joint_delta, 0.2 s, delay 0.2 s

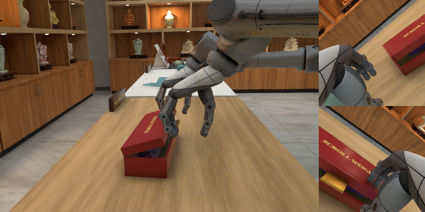R joints 83 32 -66 102 52 -93 84, 690 21 925, 1 0 -100, 100 -3 1, 48, tips 13 19 134, 25 83 135, 6 82 135, -11 84 132. L joints 88 83 -75 101 -98 63 -139, 634 313 961, 0 0 -100, -100 3 0, 48, tips 13 -19 134, 25 -83 135, 6 -83 135, -11 -83 131. Torso joints 558. Base. Camera 619 889 1165, 13 -96 -25, -99 -13 -3

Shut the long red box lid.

R477500490528481496521499t499500500i500500500m501499499r500500500 L500500500500500500500501t500500500i500500500m500500500r500500500 B500500500
